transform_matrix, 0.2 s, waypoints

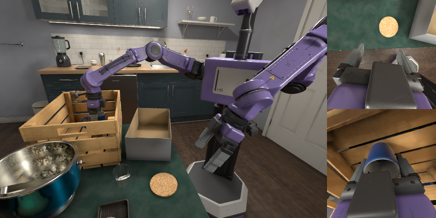R 576 -543 860, 0 -2 -100, 77 64 -1, 80. L 604 11 922, 26 -39 -89, -84 -55 0, 94. Camera 986 85 1225, -79 -47 -39, -52 85 3
right matrix: -0.644 0.765 0.004 0.576 0.765 0.644 -0.016 -0.543 -0.014 -0.007 -1.000 0.860; gripper: 0.080
left matrix: 0.487 -0.835 0.256 0.604 -0.739 -0.550 -0.388 0.011 0.465 -0.001 -0.885 0.922; gripper: 0.094

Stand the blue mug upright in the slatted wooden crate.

right matrix: -0.642 0.767 0.009 0.576 0.766 0.642 -0.018 -0.543 -0.019 -0.005 -1.000 0.832; gripper: 0.070
left matrix: 0.486 -0.835 0.256 0.603 -0.739 -0.550 -0.389 0.011 0.466 -0.001 -0.885 0.923
